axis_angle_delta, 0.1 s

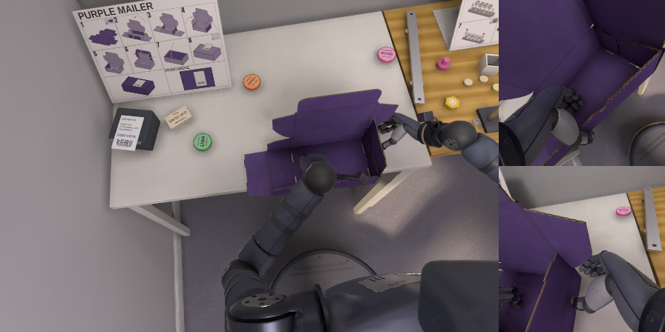R 508 -137 874, -10 72 -69, 97 -10 -24, 53, tips 12 13 124, 21 82 125, 4 82 125, -12 82 122, -28 84 109. L 413 43 843, -20 3 -98, -96 19 20, 55, tips 15 -11 124, 20 -81 125, 4 -81 125, -12 -77 122, -28 -79 109. Base. Camera 137 198 1772, 35 4 -94, -11 -99 -8

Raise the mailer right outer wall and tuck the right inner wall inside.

right position: -0.4 0.3 -0.1; rotation: -0.15 -0.07 -0.99 9.6; gripper: 5.8; thumb: 1.2 -0.5 0.1; index: 0.0 0.0 0.0; middle: 0.0 0.0 0.0; ring: 0.0 0.0 0.0; little: 0.0 0.0 0.0
left position: -0.5 0.1 -1.3; rotation: 0.32 0.94 -0.10 2.7; gripper: 5.3; thumb: 0.1 -0.2 0.0; index: 0.1 0.1 0.1; middle: 0.0 0.0 0.0; ring: 0.0 0.0 0.0; little: 0.0 -0.1 0.0
base: 0.0 0.0 0.0
